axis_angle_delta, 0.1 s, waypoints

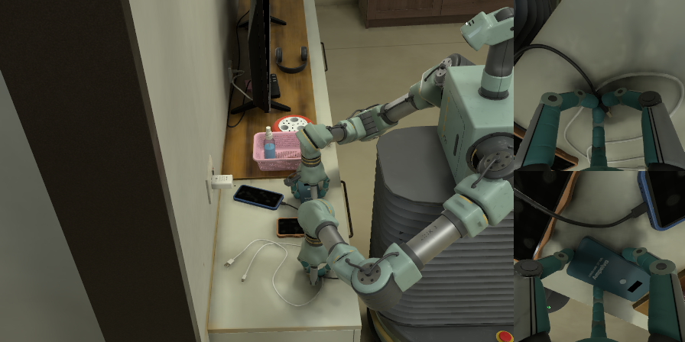R 449 -187 16, 0 -1 -100, 11 -99 1, 76, tips 0 -49 146, 42 22 148, -37 19 148. L 451 125 1, 0 0 -100, 18 98 0, 6, tips 0 13 133, 8 -6 132, -8 -7 132. Base. Camera 507 1217 1280, 6 -77 -63, -100 -2 -7

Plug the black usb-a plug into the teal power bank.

right position: 0.0 0.1 1.5; rotation: 0.81 0.05 -0.58 0.6; gripper: 6.1; thumb: 0.0 0.6 -0.1; index: -1.4 -0.6 -0.1; middle: 1.8 -0.7 -0.3
left position: 0.0 0.0 0.7; rotation: -0.18 -0.73 -0.66 0.6; gripper: 0.0; thumb: 0.0 -0.4 -0.2; index: -0.3 0.3 -0.3; middle: 0.3 0.4 -0.4
base: 0.0 0.0 0.0
